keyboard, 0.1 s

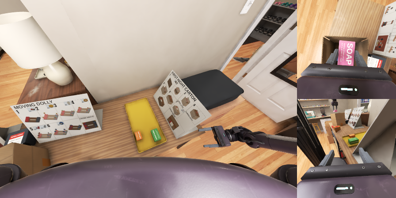R 329 619 160, -98 21 -3, -3 0 100, 80. L -801 477 -73, -34 91 -22, -54 -1 84, 52. Base. Head 0 54. Camera 750, 0 81 59, 100 0 0

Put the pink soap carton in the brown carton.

L> f13 x3
